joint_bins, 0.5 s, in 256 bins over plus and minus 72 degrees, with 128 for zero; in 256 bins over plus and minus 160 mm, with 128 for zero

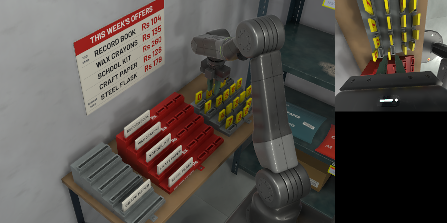R joints 26 37 78 0 65 -113, 501 -290 164, 0 1 -100, -100 6 0, 22. Torso joints 433. Base. Camera -133 760 1129, 48 -58 -67, -77 -64 0

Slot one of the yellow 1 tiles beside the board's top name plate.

142 149 90 128 145 116 51 128 128 128 128
